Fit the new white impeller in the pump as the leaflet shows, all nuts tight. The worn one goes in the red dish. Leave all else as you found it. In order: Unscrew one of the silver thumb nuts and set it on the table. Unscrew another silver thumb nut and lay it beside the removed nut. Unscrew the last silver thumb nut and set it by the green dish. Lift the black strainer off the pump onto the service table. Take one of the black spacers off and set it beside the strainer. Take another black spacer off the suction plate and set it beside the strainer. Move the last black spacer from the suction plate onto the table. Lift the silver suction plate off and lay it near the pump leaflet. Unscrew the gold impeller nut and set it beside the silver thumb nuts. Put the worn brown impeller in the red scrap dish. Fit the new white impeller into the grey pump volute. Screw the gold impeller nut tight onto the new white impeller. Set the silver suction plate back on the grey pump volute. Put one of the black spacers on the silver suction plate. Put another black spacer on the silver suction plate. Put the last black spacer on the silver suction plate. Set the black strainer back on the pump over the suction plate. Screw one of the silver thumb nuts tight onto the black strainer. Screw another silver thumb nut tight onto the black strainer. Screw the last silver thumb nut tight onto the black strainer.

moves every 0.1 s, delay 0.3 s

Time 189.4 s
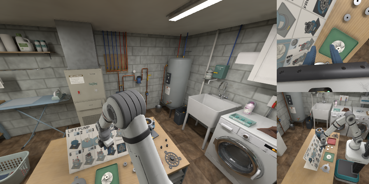C522 R448655363500600499575500433036e494533312

R544480541500537499500
R544480540500537500500
R544480540500537500500
R544481540500538499500
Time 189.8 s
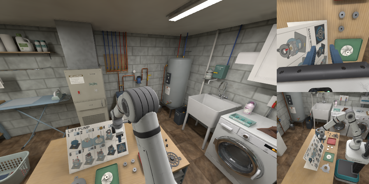C522 R467646380500600500530500405036e503531316

R544483540500538499500
R545487541500538499500
R546491542500537500500
R546496542500537500500
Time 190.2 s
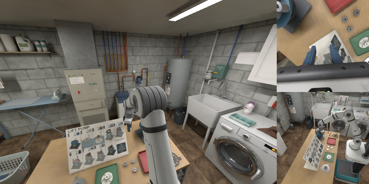C522 R485638397500600500476500403036e511532321

R545498542501537500500
R543499539501535499500
R539500535500531499500
R529503526500524500500
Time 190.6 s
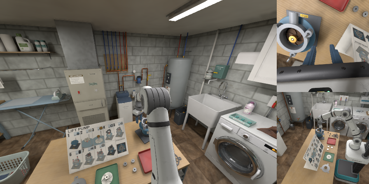C522 R504634415499600499429499430036e518538331

R517504516500517500500
R507502506
R502500501
R501500500501500500500
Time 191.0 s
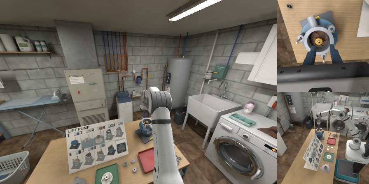C522 R519634429500600500405499468036e524546341

R500500500
hold
hold
hold
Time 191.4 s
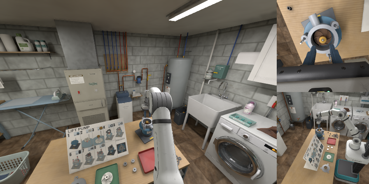C522 R521635431500600500403500475036e525547343

R500511500
R500523500500500499500
R500531500
R500531500
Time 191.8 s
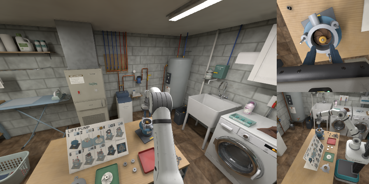C522 R521635431500600500403500475036e525547342

R500529499
R500525499
R500514500
R500505500
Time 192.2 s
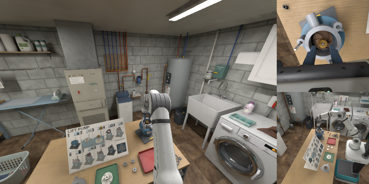C522 R521646431500600500403501475036e525550345

hold
R500500499500500500464
R500500500
hold
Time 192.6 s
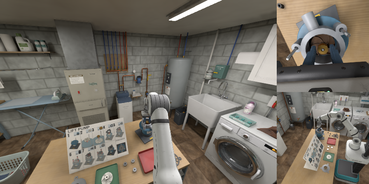C522 R521653431500600500403500475036e525552348

R500499500
hold
hold
hold
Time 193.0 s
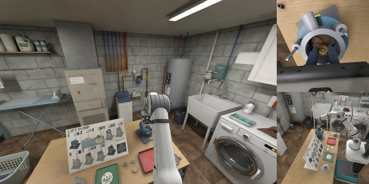C522 R521653431500600500403500475025e525552348

hold
hold
R500498500
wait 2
R500498500500477500500
R500498500500454500500
R500498500500442500500
R500498500500442500500
R501498500500442500500
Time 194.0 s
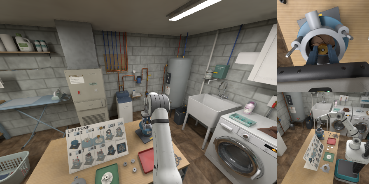C522 R521653431500600500411500455024e525552348

R501498500500442500500
R501497500500442500500
R501496500500442500500
R501495500500442500500
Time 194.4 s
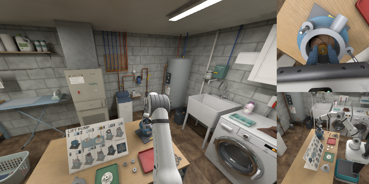C522 R521653431500600500473500404024e525552348

R501494500500442500500
R501494500501442500500
R501494501501442500500
R501494501501442500500
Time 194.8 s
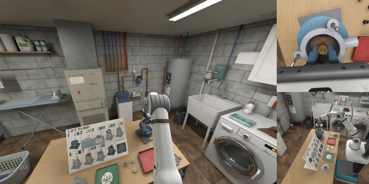C522 R521653431500600499553500415024e525552347

R500494501501442500500
R500494501501442500500
R500494501501442500500
R500495501501441500500
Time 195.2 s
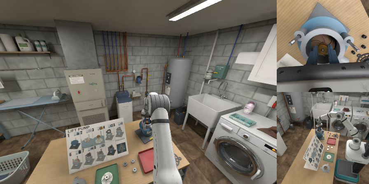C522 R521653431500600499598500482024e525552347

R500495501501441500500
R500495501501442500500
R500495501501442501500
R500495501501442501500
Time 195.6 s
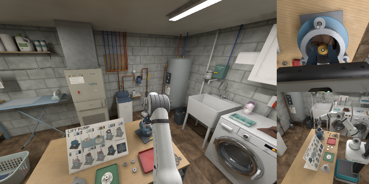C522 R521653431501600499579500562024e525552348

R500495500501442500500
R500495500501442500500
R500495500501442500500
R500495500501442500500
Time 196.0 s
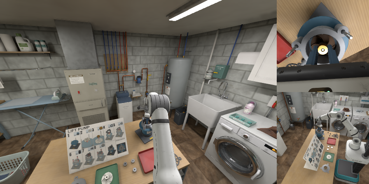C522 R521653431500600499508501600024e525552348

R500495500501442500500
R500495500501442500500
R500495500501446500500
R500495500501465501500
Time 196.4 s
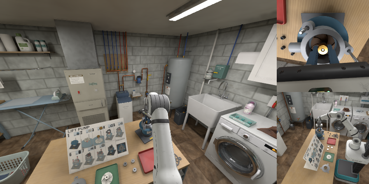C522 R521653431501600499431501573024e525552347

R500495500500486501500
hold
hold
R500495500501500500510
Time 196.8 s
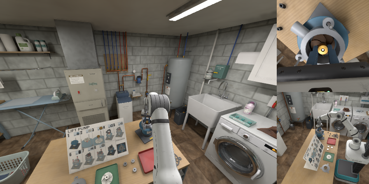C522 R521652431500600500402500519024e525552347

hold
hold
hold
R500503499499505500500
R500503499499524500500
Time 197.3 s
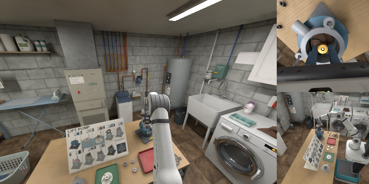C522 R521651431500600501402500518032e525552347

R500503499500544500500
R500502500500555500500
R500501500500558500500
R500500500500558500500
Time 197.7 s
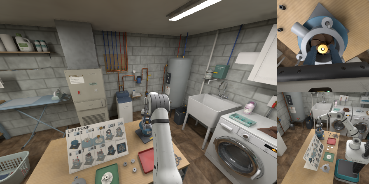C522 R521652431500600500405500531034e525552347

R500500499500558500500
R500500499500558501500
R500500500500558501500
R501500500499558500500
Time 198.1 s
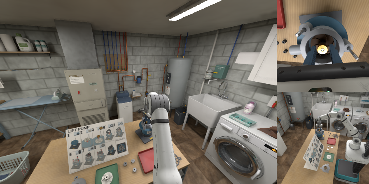C522 R521652431500600500457500590034e525552348

R500500500499558500500
R500500500500558500500
R500499499500558500500
R500499499500558500500
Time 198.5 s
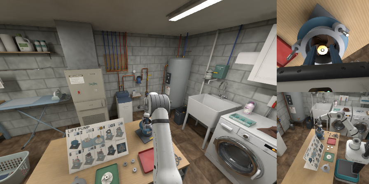C522 R521652431500600500538500593034e525552348

R500499500500558500500
R500500500500558500500
R500500500500558501500
R500500500500558501500
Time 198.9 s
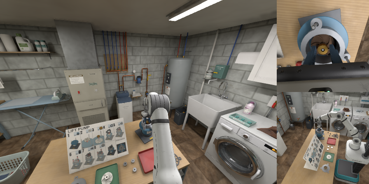C522 R521652431500600500594500534034e525552348

R500499500500558500500
R500499499499558500500
R500500499500558500500
R501500500500558500500
